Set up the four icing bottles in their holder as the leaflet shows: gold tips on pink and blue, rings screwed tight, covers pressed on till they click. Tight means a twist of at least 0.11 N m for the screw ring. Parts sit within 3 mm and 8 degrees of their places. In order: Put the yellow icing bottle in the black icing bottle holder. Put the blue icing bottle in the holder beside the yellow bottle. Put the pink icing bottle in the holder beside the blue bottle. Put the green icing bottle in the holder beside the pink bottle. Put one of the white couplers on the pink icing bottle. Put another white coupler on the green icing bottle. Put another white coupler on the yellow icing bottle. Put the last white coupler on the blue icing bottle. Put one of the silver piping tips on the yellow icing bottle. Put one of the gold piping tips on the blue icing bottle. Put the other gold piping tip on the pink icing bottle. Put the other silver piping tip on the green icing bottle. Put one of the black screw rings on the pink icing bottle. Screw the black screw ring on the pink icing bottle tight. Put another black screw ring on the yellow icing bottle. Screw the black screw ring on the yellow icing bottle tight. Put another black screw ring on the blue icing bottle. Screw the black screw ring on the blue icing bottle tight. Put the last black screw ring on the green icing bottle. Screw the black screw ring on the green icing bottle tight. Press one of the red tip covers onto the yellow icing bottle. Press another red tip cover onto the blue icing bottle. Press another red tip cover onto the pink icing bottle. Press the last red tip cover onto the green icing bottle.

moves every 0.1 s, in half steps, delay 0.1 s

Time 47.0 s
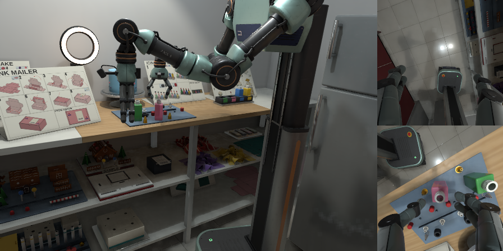C519 R470583608500600500401500488056t500463645i512536647m488536647e543540635 L460562461500600500477500597126t500575645i512426647m488426647e534530476

R504542497
R504538499502500500500
R502530500
R502518500
R502508500
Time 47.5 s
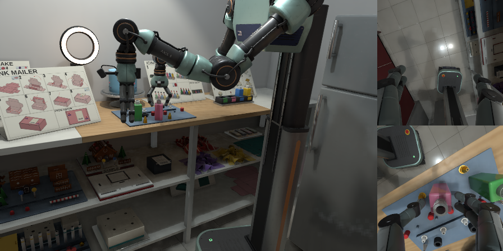C519 R470593608500600501401500488056t500463645i512536647m488536647e546543631 L460562461500600500477500597126t500575645i512426647m488426647e534530476

hold
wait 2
Rt500505500i500495500m500495500
hold
Rt500505500i500495500m500495500
Rt500505500i500495500m500495500
